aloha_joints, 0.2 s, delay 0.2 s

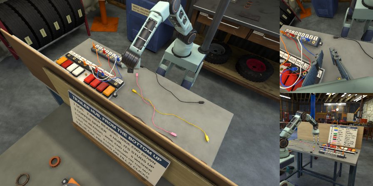R joints 19 36 19 81 -32 98 -26, 449 -162 109, -50 -36 -78, -53 85 -5, 28. Torso joints 249. Base. Camera 1034 275 836, -50 -31 -81, -56 83 3
[0.327, 0.628, 0.334, 1.414, -0.567, 1.709, -0.450, 0.20, 0.249, 0.000, 0.000, 0.000]

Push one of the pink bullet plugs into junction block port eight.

[0.177, 0.833, 0.304, 1.330, -0.612, 1.843, -0.374, 0.20, 0.250, 0.000, 0.000, 0.000]
